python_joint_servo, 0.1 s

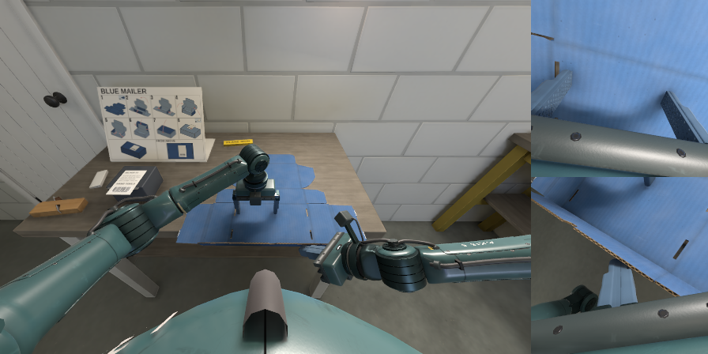R joints 79 62 -123 139 6 -33 74, 332 -101 889, 45 60 -67, 72 -68 -13, 0. L joints 56 10 -63 77 53 -99 56, 488 27 855, 0 0 -100, 0 -100 0, 110. Torso joints 418. Base. Head 0 43. Camera 110 -1 1352, 73 0 -68, 0 -100 0
right.servo_j([1.383, 1.087, -2.148, 2.420, 0.106, -0.578, 1.296])
right.gripper.move(0.000)
left.servo_j([0.973, 0.179, -1.106, 1.352, 0.917, -1.725, 0.982])
left.gripper.move(0.110)
torso.move(0.418)
base.move(0.000, 0.000, 0.000)
head.move(-0.001, 0.750)

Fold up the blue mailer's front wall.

right.servo_j([1.732, 0.938, -2.333, 2.334, 0.593, -0.435, 1.097])
left.servo_j([0.953, 0.189, -1.110, 1.342, 0.916, -1.693, 0.962])
torso.move(0.417)
head.move(0.000, 0.750)
